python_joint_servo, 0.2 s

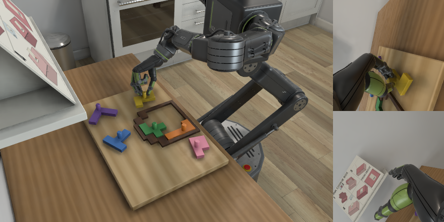R joints 129 25 -95 126 -148 80 14, 461 47 411, 60 80 6, 80 -59 -4, 96, tips 15 -12 123, 21 106 124, 4 106 125, -13 107 122, -28 104 102. L joints 109 35 -113 127 49 -83 69, 459 144 57, 19 43 -88, -94 35 -3, 9, tips 15 -31 124, 23 -54 125, 7 -57 126, -10 -37 63, -21 -39 55. Torso joints 286. Camera 679 983 719, -26 -71 -66, -94 34 1
right.servo_j([2.246, 0.443, -1.658, 2.194, -2.578, 1.391, 0.245])
right.gripper.move(0.096)
right.move_thumb(0.015, -0.012, 0.123)
right.move_index(0.021, 0.106, 0.124)
right.move_middle(0.004, 0.106, 0.125)
right.move_ring(-0.013, 0.107, 0.122)
right.move_little(-0.028, 0.104, 0.102)
left.servo_j([1.900, 0.618, -1.965, 2.220, 0.861, -1.453, 1.198])
left.gripper.move(0.009)
left.move_thumb(0.015, -0.031, 0.124)
left.move_index(0.023, -0.054, 0.125)
left.move_middle(0.007, -0.057, 0.126)
left.move_ring(-0.010, -0.037, 0.063)
left.move_little(-0.021, -0.039, 0.055)
torso.move(0.286)

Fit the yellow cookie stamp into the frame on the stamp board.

left.servo_j([1.948, 0.647, -1.926, 2.230, 0.922, -1.444, 1.133])
left.gripper.move(0.000)
left.move_thumb(0.015, -0.037, 0.123)
left.move_index(0.023, -0.051, 0.124)
left.move_middle(0.006, -0.053, 0.124)
left.move_ring(-0.010, -0.037, 0.062)
